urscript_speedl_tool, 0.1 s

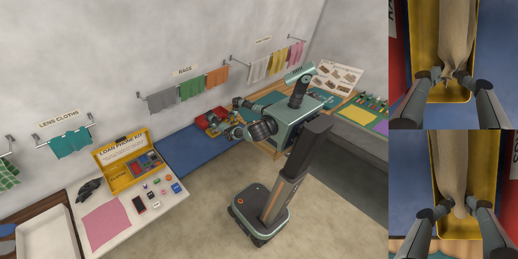R 316 1265 1421, -16 97 -16, -60 3 80, 1, tips 0 -2 145, 12 12 151, -12 20 144. L 149 1266 1301, 23 96 12, 58 -4 -81, 4, tips 0 5 145, 12 -11 150, -12 -22 145. Base. Camera 2072, -2 69 73, 100 3 0

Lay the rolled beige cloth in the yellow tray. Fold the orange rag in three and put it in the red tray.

speedl(in_tool([0.001, 0.014, -0.011, 0.00, 0.00, 0.00]), a=5) # right
rq_move(245) # right
set_thumb([0.000, -0.209, 0.059]) # right
set_index([0.000, 0.190, 0.040]) # right
set_middle([0.000, 0.056, 0.017]) # right
speedl(in_tool([0.010, -0.006, -0.009, 0.00, 0.00, 0.00]), a=5) # left
rq_move(243) # left
set_thumb([0.000, 0.190, 0.050]) # left
set_index([0.000, -0.200, 0.050]) # left
set_middle([0.000, -0.060, 0.020]) # left
set_base([0.000, 0.000, 0.00])
